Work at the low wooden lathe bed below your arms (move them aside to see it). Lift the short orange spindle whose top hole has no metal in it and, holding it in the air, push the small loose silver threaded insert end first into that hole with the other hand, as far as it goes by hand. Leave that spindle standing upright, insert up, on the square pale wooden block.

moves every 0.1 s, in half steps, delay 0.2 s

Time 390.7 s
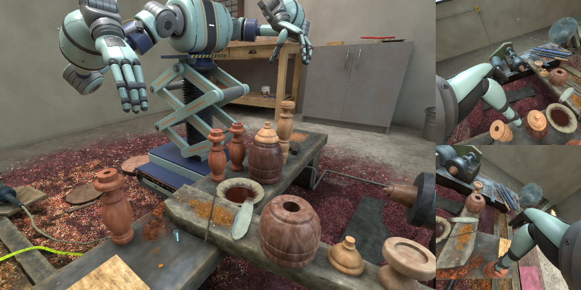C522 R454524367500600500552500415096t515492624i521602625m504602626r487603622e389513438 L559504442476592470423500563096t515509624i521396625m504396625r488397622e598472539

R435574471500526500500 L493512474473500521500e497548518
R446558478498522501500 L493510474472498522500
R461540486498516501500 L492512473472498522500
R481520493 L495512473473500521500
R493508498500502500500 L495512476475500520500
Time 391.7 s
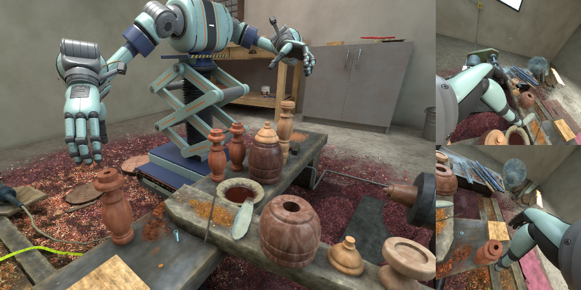C522 R436545359500600500529500404096t515492624i521602625m504602626r487603622e388521451 L555508427449558437422500563096t515509624i521396625m504396625r488397622e595498548

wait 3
L496498501
R497498503
L497498503
hold
hold
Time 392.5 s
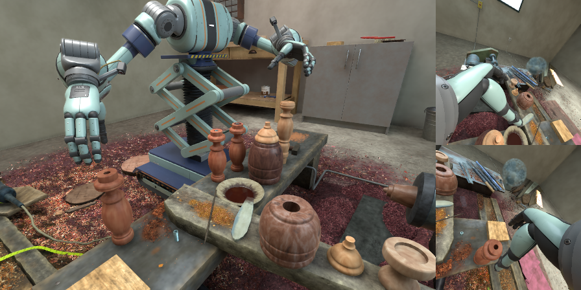C522 R436545359500600500529500404096t515492624i521602625m504602626r487603622e388521451 L555508427448557436422500563096t515509624i521396625m504396625r488397622e594499548

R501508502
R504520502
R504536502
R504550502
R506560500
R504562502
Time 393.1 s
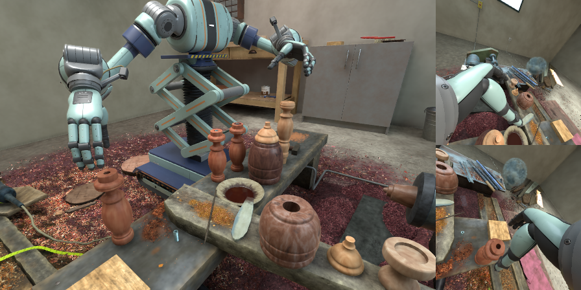C522 R436549359500600500529500404096t515492624i521602625m504602626r487603622e389523452 L555508427448557436422500563096t515509624i521396625m504396625r488397622e594499548

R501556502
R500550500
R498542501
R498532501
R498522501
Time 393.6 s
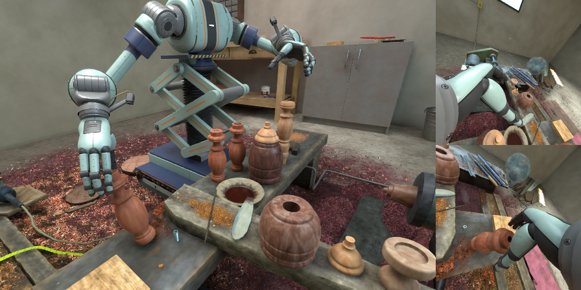C522 R438565359500600500529500404096t515492624i521602625m504602626r487603622e392527455 L555508427448557436422500563096t515509624i521396625m504396625r488397622e594499548

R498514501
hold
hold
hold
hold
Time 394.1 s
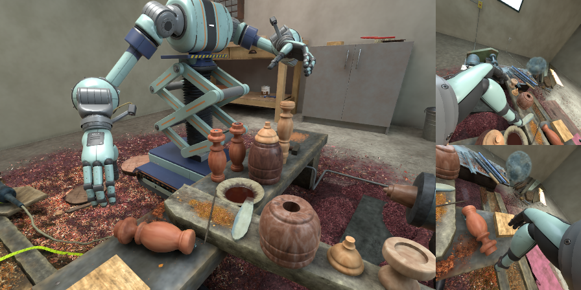C522 R438571359500600500529500404096t515492624i521602625m504602626r487603622e393528456 L555508427448557436422500563096t515509624i521396625m504396625r488397622e594499548

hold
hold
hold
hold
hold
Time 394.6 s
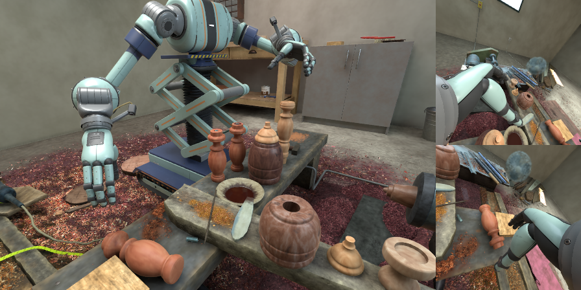C522 R438571359500600500529500404096t515492624i521602625m504602626r487603622e393528456 L555508427448557436422500563096t515509624i521396625m504396625r488397622e594499548

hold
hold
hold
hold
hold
